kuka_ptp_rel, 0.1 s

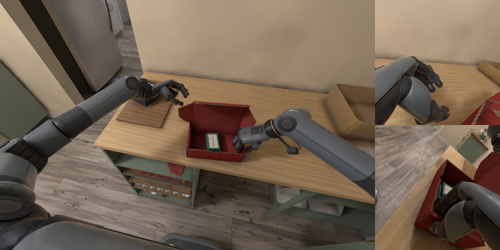R joints 33 59 -44 111 91 -63 -46, 495 -134 856, 0 1 -100, 1 100 1, 4, tips 16 37 123, 24 56 124, 6 58 125, -14 43 57. L joints 28 56 -28 98 105 -37 20, 629 141 966, -9 -85 -52, -99 15 -8, 37, tips 17 -20 123, 26 -73 124, 6 -74 124, -13 -41 67. Torso joints 658. Base. Head 12 50. Camera 127 15 1409, 63 13 -77, 21 -98 0

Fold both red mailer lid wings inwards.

R: PTP_REL {A1 0.03, A2 -0.09, A3 0.02, A4 -0.34, A5 0.19, A6 -0.06, A7 -0.30}
R: GRIP(0.0)
L: PTP_REL {A1 -3.06, A2 2.87, A3 0.61, A4 3.58, A5 -1.46, A6 3.17, A7 2.95}
L: GRIP(32.2)
L: SET_thumb({thumb_x 0.0, thumb_y 2.9, thumb_z 0.0})
L: SET_ring({ring_x 0.0, ring_y 1.0, ring_z 1.0})
SET_base({forward 0.0, left 0.0, turn_left 0.05})
